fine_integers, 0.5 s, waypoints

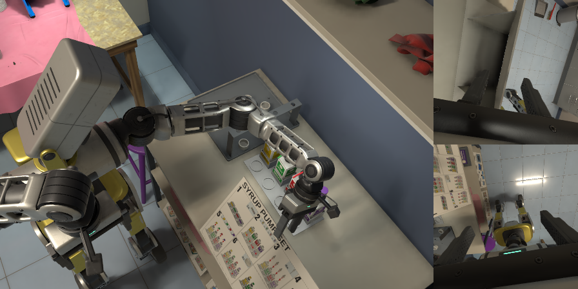R 341 -25 586, 0 0 -100, 0 -100 0, 110. L 489 394 276, 18 -51 -84, -13 -86 49, 54. Base. Camera 642 -20 1302, -40 36 -84, 62 78 4
34055,-2517,58642,-31398,19,2,11000,48934,39405,27606,25928,-1073,2857,5384,0,0,0

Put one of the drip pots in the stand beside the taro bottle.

34038,-2506,58647,-31398,20,-6,11000,33623,49521,27085,27288,2442,3318,5384,1,-2,4
